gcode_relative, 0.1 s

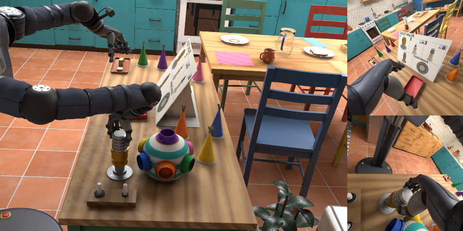R 534 -45 947, -1 -1 -100, -83 56 0, 51, tips 15 13 124, 21 79 126, 4 80 126, -12 80 122, -28 82 110. L 460 311 1100, 34 -14 -93, -38 -93 0, 96, tips 15 12 123, 21 -106 124, 4 -106 125, -13 -107 122, -28 -104 102. Base. Camera 742 -1024 1615, -3 87 -50, 99 8 7

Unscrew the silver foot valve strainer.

T1 G91 G1 X0.3 Y0.1 Z0.5 A0.1 B0.1 C-1.6 S51.4
